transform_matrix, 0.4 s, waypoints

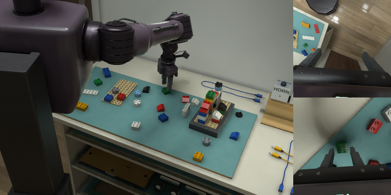R 575 -342 58, -1 0 -100, -85 -53 1, 42. L 433 352 456, 0 0 -100, 0 100 0, 110. Base. Camera -758 -415 991, 79 10 -60, 13 -99 1
right matrix: 0.526 -0.850 -0.007 0.575 -0.850 -0.526 -0.001 -0.342 -0.003 0.006 -1.000 0.058; gripper: 0.042
left matrix: -1.000 0.000 -0.001 0.433 0.000 1.000 0.001 0.352 0.001 0.001 -1.000 0.456; gripper: 0.110
base: 0.000 0.000 0.000

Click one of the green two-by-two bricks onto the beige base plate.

right matrix: 0.530 -0.848 -0.003 0.575 -0.848 -0.530 -0.004 -0.340 0.002 0.004 -1.000 0.034
left matrix: -1.000 0.000 -0.001 0.432 0.000 1.000 0.000 0.352 0.001 0.000 -1.000 0.456
